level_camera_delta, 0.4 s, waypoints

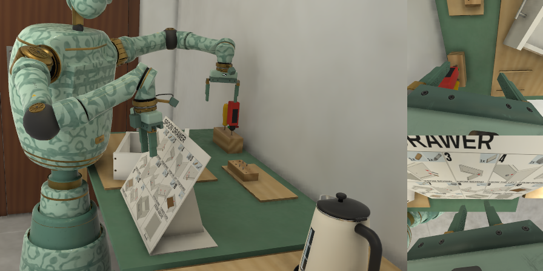R -130 423 1252, 11 99 2, 56 -5 -83, 41. L 101 390 1893, -1 100 0, -99 -1 -11, 110. Base. Camera 644, 2 28 96, 100 -7 0

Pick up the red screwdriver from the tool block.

L519499527500492500473 B500500500
